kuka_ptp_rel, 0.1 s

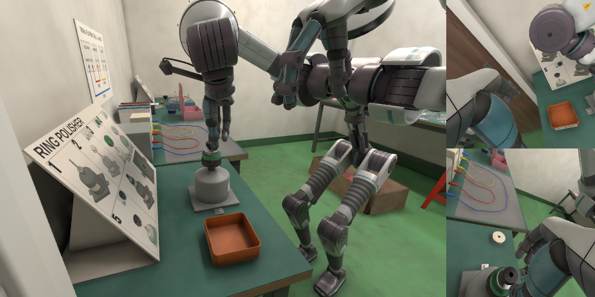R joints 152 11 -115 85 -50 110 20, 680 0 184, 0 -1 -100, -71 -71 1, 47, tips 20 23 153, 34 91 155, 9 91 154. L joints 133 63 -63 123 79 -97 57, 645 253 334, 0 0 -100, -100 0 0, 119, tips 22 14 152, 30 -130 154, 6 -130 154. Torso joints 282. Camera 956 474 373, -49 -79 -37, -85 53 1

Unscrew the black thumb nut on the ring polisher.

R: PTP_REL {A1 -0.28, A2 -0.08, A3 -0.11, A4 -1.29, A5 0.36, A6 0.24, A7 0.52}
R: GRIP(44.0)
L: PTP_REL {A1 0.07, A2 -0.07, A3 0.01, A4 0.06, A5 0.01, A6 -0.09, A7 0.10}
